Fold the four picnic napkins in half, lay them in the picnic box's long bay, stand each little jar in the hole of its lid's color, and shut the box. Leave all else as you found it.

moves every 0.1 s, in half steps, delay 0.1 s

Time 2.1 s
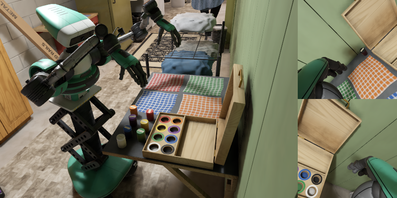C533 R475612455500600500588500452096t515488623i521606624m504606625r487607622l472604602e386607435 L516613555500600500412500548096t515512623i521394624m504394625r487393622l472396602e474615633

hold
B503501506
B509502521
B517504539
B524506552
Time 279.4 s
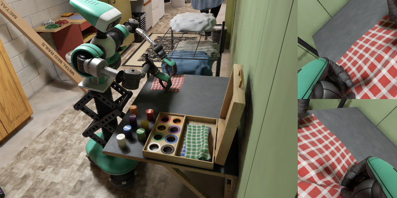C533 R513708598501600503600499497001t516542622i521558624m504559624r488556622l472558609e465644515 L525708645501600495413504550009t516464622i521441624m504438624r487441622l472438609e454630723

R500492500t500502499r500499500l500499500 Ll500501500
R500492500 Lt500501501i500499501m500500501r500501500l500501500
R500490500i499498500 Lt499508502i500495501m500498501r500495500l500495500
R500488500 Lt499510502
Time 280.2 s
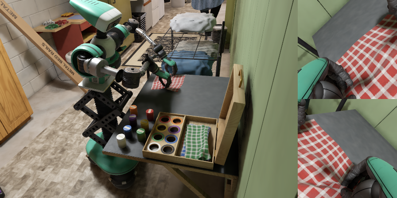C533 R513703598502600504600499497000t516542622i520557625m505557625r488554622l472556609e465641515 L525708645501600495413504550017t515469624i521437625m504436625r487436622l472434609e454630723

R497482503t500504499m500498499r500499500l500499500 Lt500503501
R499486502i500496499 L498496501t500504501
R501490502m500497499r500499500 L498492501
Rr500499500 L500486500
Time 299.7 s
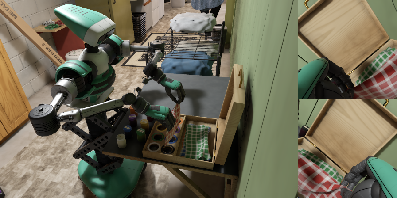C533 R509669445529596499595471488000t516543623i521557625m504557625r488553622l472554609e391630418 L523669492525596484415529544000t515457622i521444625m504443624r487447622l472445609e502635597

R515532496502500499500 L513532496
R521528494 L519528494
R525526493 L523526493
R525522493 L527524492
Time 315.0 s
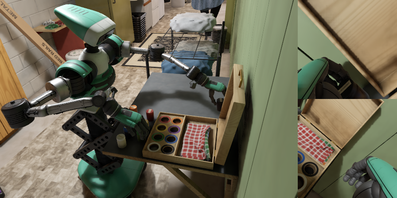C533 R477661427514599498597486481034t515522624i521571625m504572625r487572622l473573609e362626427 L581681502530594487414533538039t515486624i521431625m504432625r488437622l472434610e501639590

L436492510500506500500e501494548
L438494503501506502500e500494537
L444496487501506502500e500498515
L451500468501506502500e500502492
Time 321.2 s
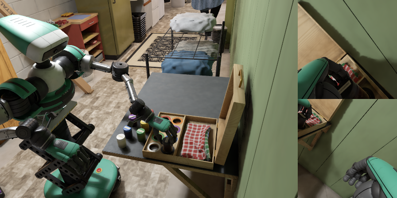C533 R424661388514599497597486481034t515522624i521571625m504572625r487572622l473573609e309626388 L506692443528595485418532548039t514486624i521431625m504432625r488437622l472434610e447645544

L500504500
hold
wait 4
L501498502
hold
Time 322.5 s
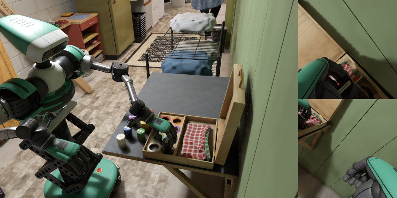C533 R424661388514599497597486481034t515522624i521571625m504572625r487572622l473573609e309626388 L506694443528595485418532548039t514486624i521431625m504432625r488437622l472434610e447646544

L500508500
L498510501
L498510501
L500508500t502486498i500507499
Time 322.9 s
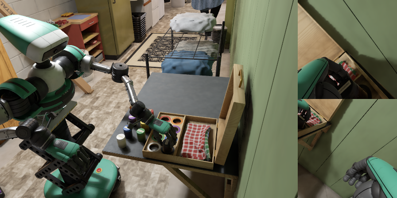C533 R424661388514599497597486481034t515522624i521571625m504572625r487572622l473573609e309626388 L506696443528595485418532548039t514486624i521431625m504432625r488437622l472434610e446647544

L500506500e501496498
hold
hold
hold
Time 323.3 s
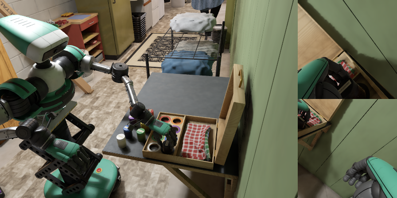C533 R424662388514599497597486481034t515522624i521571625m504572625r487572622l473573609e309626388 L506697443528595485418532548039t515485624i521431626m504432626r488437622l472434610e446647544

Lt500493499i500504499m500502499
Lt499500500i500501500m500501500
Lt500501500i500499500m500499500r500499500l500499500
Lt500501500i500498500m500498500r500498500l500498500
Lt500501500i500497500m500497500r500497500l500497500
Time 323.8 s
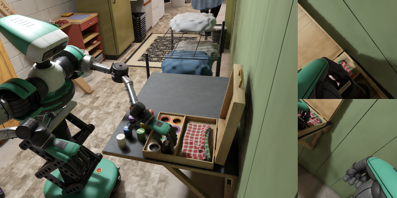C533 R424661388514599497597486481034t515522624i521571625m504572625r487572622l473573609e309626388 L506697443528595485418532548041t515487624i521430626m504432626r488437622l472434610e446647544

Lt500502500i500497500m500497500r500496500l500496500
Lt500506500i500489500m500488500r500488500l500488500
Li500489500m500488500r500487500l500483500
Lt500502500r500489500
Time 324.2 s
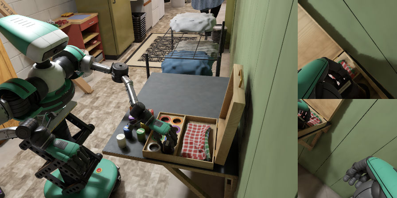C533 R424661388514599497597486481034t515522624i521571625m504572625r487572622l473573609e309626388 L506697443528595485418532548049t515490624i521425626m504426626r488431622l472428610e446647544

Lt500498500r500491499
hold
hold
L498496501
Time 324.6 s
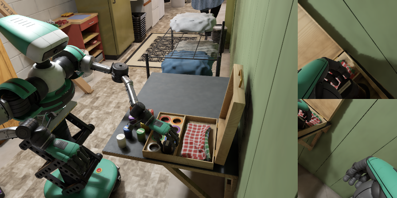C533 R424661388514599497597486481034t515522624i521571625m504572625r487572622l473573609e309626388 L506697443528595485418532548059t515491624i521416626m504417626r488417621l472415610e446647544

L498492501
L500480500
L500468500
L498460501
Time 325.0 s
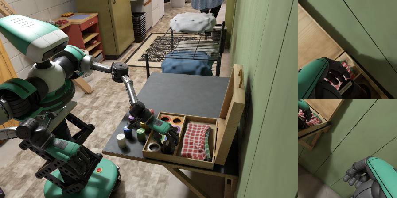C533 R424661388514599497597486481034t515522624i521571625m504572625r487572622l473573609e309626388 L506695443528595485418532548059t515490624i521416626m504417626r487416621l472414610e447646544

L497458503
L488460510501498502500
L474466518503496503500
L455476530504496507500e508482533
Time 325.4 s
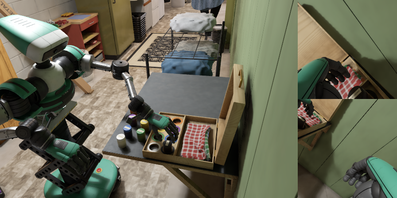C533 R424661388514599497597486481034t515522624i521571625m504572625r487572622l473573609e309626388 L505687444528595485418532547058t515490624i521416626m504417626r488416621l472414610e448643546

L439482541503494510500e508484543
L431486549505492511500e505490546
L427490550506490513500e504494543
L429494550505490511500e501494539
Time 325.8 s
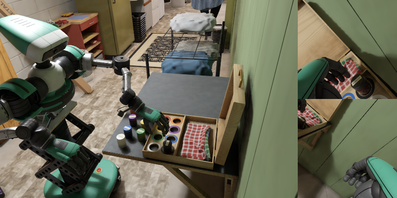C533 R424662388514599497597486481034t515522624i521571625m504572625r487572622l473573609e309626388 L493683452523597488414526544058t515490624i521416626m504417626r488416621l472414610e449640555

L429500548505492511500e500498535
L430506547505492511500e499500532
L434514546505492511500
L436516546505494511500
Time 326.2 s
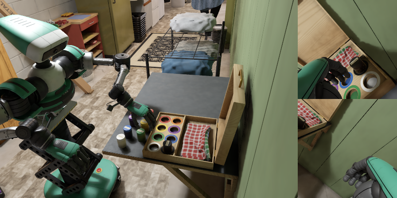C533 R424661388514599497597486481034t515522624i521571625m504572625r487572622l473573609e309626388 L478682462517598492410519539059t515490624i521416626m504417626r488416621l472414610e449640563

L436518544505494511500
L437518541505494511500
L441518540505494509500e495504520
L451514533504494507500
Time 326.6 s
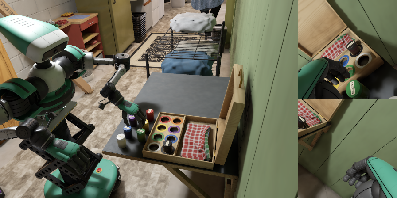C533 R424661388514599497597486481034t515522624i521571625m504572625r487572622l473573609e309626388 L465686472511599496407512536059t515490624i521416626m504417626r488416621l472414610e448642569

L465510523502496506500
L481508514
L493502506
L498500501502500501500
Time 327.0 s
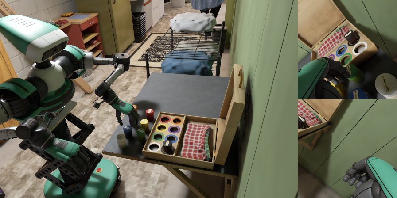C533 R424661388514599497597486481034t515522624i521571625m504572625r487572622l473573609e309626388 L457688477507600497406508533059t515490624i521416626m504417626r488416621l472414610e447643572

hold
hold
L498506501
L499514502
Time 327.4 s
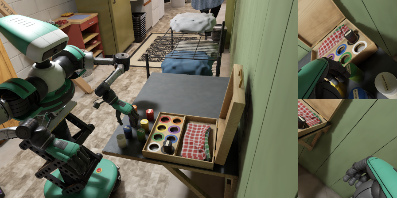C533 R424661388514599497597486481034t515522624i521571625m504572625r487572622l473573609e309626388 L457688477507600498406507533059t515490624i521416626m504417626r488416621l472414610e447643571

L497524503
L499528502
L499528502
L499524502
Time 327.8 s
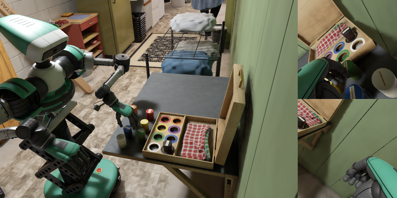C533 R424661388514599497597486481034t515522624i521571625m504572625r487572622l473573609e309626388 L456693477507600498406507533059t515490624i521416626m504417626r488416621l472414610e447645572

L500520500
L500514500
hold
hold
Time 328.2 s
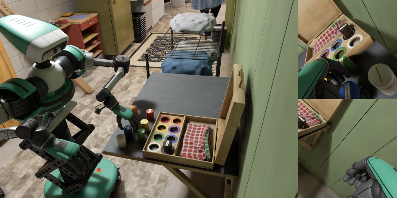C533 R424661388514599497597486481034t515522624i521571625m504572625r487572622l473573609e309626388 L456697478507600498406507533059t515490624i521416626m504417626r488416621l472414610e446647572

L500500500
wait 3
Lt500494500i500504499m500506499r500505500l500503500
hold
Lt500494500i500505500m500505500r500505500l500503499
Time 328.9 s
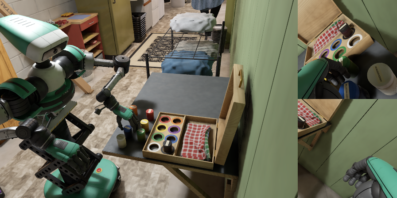C533 R424661388514599497597486481034t515522624i521571625m504572625r487572622l473573609e309626388 L456697478507600498406507533053t515487624i521419625m504420625r488419621l472416610e446647572

Lt500496500i500505500m500505500r500505500l500503499
Lt500501500i500505500m500505500r500505500l500504500
Li500505500m500505500r500505500l500506500
Li500505500m500505500r500505500l500506500
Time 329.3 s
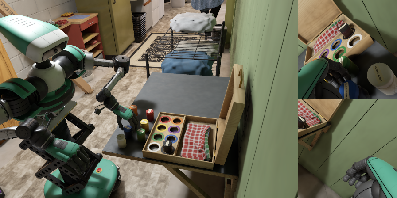C533 R424661388514599497597486481034t515522624i521571625m504572625r487572622l473573609e309626388 L456697478507600498406507533045t515485624i521425625m504426625r488425621l472421609e446647572

Li500504500m500505500r500504500l500505500
Li500505500m500505500r500504500l500506500
Li500504500m500505500r500504500l500506500
Li500504500m500500499r500504500l500505500
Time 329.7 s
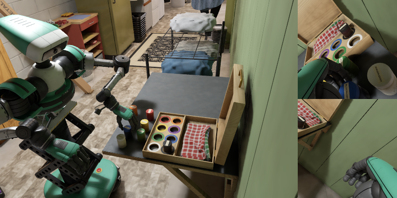C533 R424661388514599497597486481034t515522624i521571625m504572625r487572622l473573609e309626388 L456697478507600498406507533041t515487624i521430625m504432625r488430621l472429609e446647572

Li500505500m500499500r500504500l500505500
Lt500495500i500501500m500501500r500505500l500504500
Lt501489499i499503499m500504500
Lt501484498i499505498m500505499
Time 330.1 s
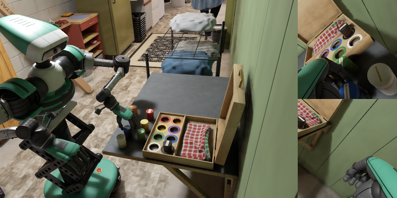C533 R424661388514599497597486481034t515522624i521571625m504572625r487572622l473573609e309626388 L456697478507600498406507533039t515486625i522432626m504432625r488436621l472434609e446647572

Lt501486498i499507498
Lt500490499i500506499
hold
hold
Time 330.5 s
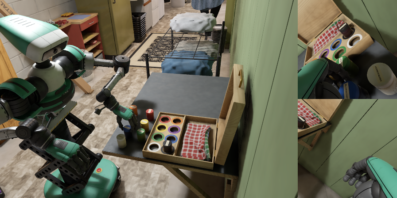C533 R424661388514599497597486481034t515522624i521571625m504572625r487572622l473573609e309626388 L456697478507600498406507533037t515484624i521432625m504432626r488437621l472435609e446647572

L500494500
L500488500
L500478500e504484499
L500470500
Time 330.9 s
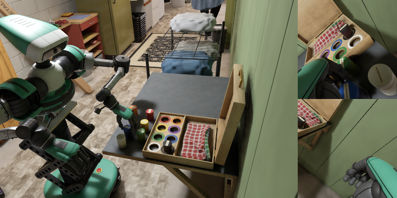C533 R424661388514599497597486481034t515522624i521571625m504572625r487572622l473573609e309626388 L456696478507600498406507533037t515485624i521432626m504432626r488437621l472435609e446647572

L502456499
L501446498t500488498i500507498
L503438497t500486498m501505498
L510436497t500485498i499508498
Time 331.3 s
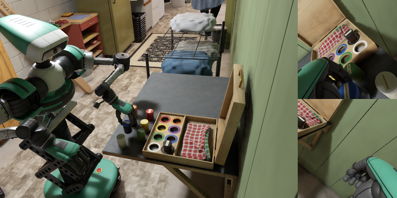C533 R424661388514599497597486481034t515522624i521571625m504572625r487572622l473573609e309626388 L457686477507600498406507533037t515484624i521432625m504433626r488437621l472435609e447643572

L525446493
L542460486e505476490
L563478480t501486498e505482488
L579490477e504490486
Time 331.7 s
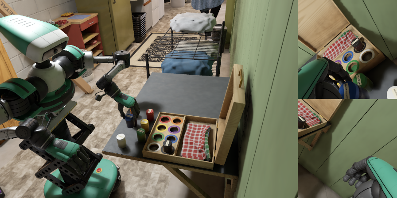C533 R424661388514599497597486481034t515522624i521571625m504572625r487572622l473573609e309626388 L463677475507600498406507533037t515484624i521432625m504433625r488437621l472435609e448638570

L586496475e503496480
L588498472e503498476
L588500472e502498472
L586502473e503498466
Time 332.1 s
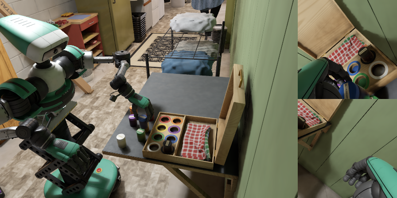C533 R424661388514599497597486481034t515522624i521571625m504572625r487572622l473573609e309626388 L481676470506600498406506533037t515484624i521432625m504433625r488437621l472435609e449636566

L588498474e501496462
L588500474e500498458
L586500475e499498454
L578502475499500496500e497498453
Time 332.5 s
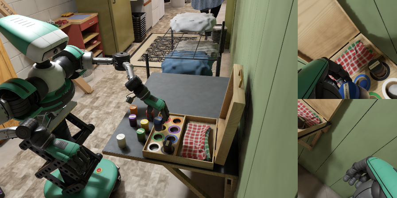C533 R424661388514599497597486481034t515522624i521571625m504572625r487572622l473573609e309626388 L499676464505600499406506533037t515484624i521432625m504433625r488437621l472435609e450636558

L563510480
L544520487
L523532493
L510536497
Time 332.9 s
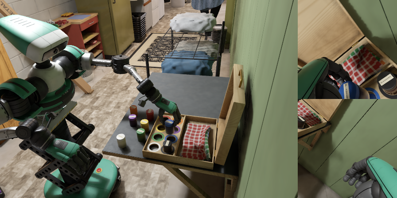C533 R424662388514599497597486481034t515522624i521571625m504572625r487572622l473573609e309626388 L511679460506600498406506533037t515484624i521432625m504433625r488437621l472435609e449636548

L502538499
L501536502
L501526502
L500518500
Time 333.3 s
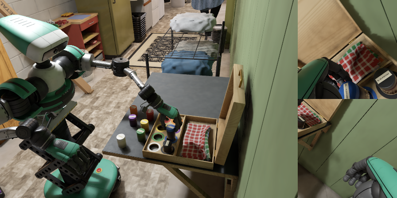C533 R424661388514599497597486481034t515522624i521571625m504572625r487572622l473573609e309626388 L512687460507600498406507533037t515484624i521432625m504433625r488437621l472435609e448640547

hold
hold
hold
L501500502501500502500
L501502502502500506500
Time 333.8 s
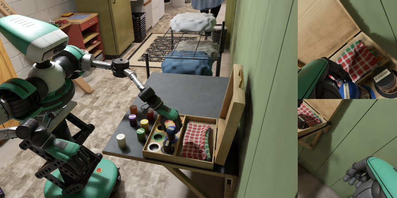C533 R424661388514599497597486481034t515522624i521571625m504572625r487572622l473573609e309626388 L512689460507600498406507533037t515484624i521432625m504433625r488437621l472435609e448641547

L501504502502500508500
L502504499502500506500
L500504500
L500506500
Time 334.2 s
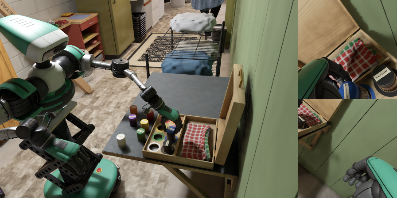C533 R424661388514599497597486481034t515522624i521571625m504572625r487572622l473573609e309626388 L512690460503600499406503533037t515484624i521432625m504433625r488437621l472435609e448641545

L501506502
L500506500
hold
L498500501
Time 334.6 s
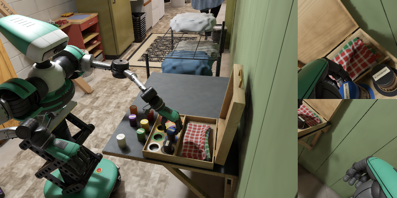C533 R424661388514599497597486481034t515522624i521571625m504572625r487572622l473573609e309626388 L513691460502600499406503533037t515484624i521432625m504433625r488437621l472435609e448642545

hold
hold
L500502500
L500504500
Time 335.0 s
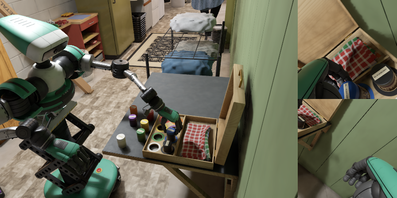C533 R424661388514599497597486481034t515522624i521571625m504572625r487572622l473573609e309626388 L512691460502600499406503533037t515484624i521432625m504433625r488437621l472435609e448642545

L500508500
L500508500
L498510501
L498508501
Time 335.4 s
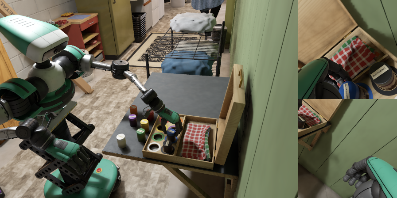C533 R424661388514599497597486481034t515522624i521571625m504572625r487572622l473573609e309626388 L512693460502600499406502533037t515484624i521432625m504433625r488437621l472435609e448643545

L501508502
L501506502
hold
hold
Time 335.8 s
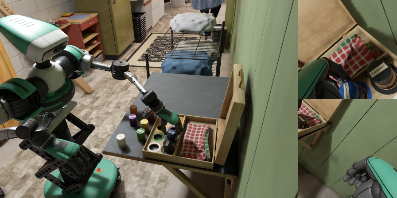C533 R424661388514599497597486481034t515522624i521571625m504572625r487572622l473573609e309626388 L512695460502600499406503533037t515484624i521432625m504433625r488437621l472435609e447644545

L500498500
hold
Lt500489499i500506499m500504499
Lt500496500i500502500m500501500
Lt500501500i500499500m500499500r500499500l500499500
Lt500501500i500499500m500499500r500498500l500498500
Lt500502500i500498500m500498500r500497500l500497500
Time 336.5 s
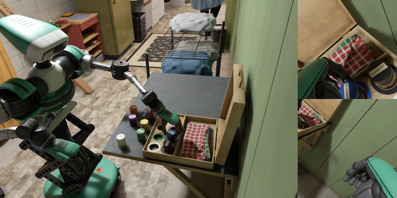C533 R424661388514599497597486481034t515522624i521571625m504572625r487572622l473573609e309626388 L513695460502600499406503533040t515486625i521431626m504431626r488437621l472435609e447644545

Lt500502500i500498500m500498500r500497500l500497500
Lt500505500i500493500m500493500r500493500l500493500
Lt500508500i500488500m500487500r500485500l500483500
Lt500504500l501486500
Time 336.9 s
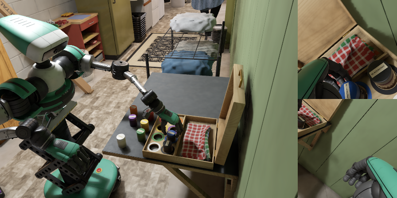C533 R424661388514599497597486481034t515522624i521571625m504572625r487572622l473573609e309626388 L512695460502600499406503533048t515489625i521426626m504426626r488431621l472428609e447644545

Lt500499500r500488500
Ll500496500
hold
hold
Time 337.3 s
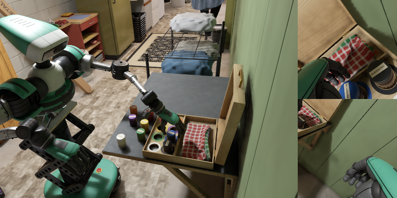C533 R424661388514599497597486481034t515522624i521571625m504572625r487572622l473573609e309626388 L512695460502600499406503533058t515490625i521417626m504417626r488416621l472414609e447644545

L500494500
L500486500e502486499
L500472500
L499462502
L488464510
